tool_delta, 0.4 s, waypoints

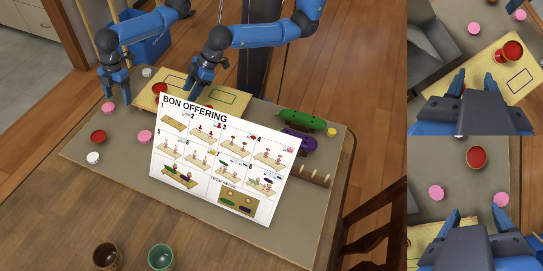R -338 754 745, -7 98 -16, -90 0 43, 74. L -72 721 730, -47 86 -17, -33 0 94, 46. Base. Camera 1595, -3 80 60, 100 3 0

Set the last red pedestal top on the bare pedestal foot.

R500497499500500500500 L498498499500500500500 B501461501
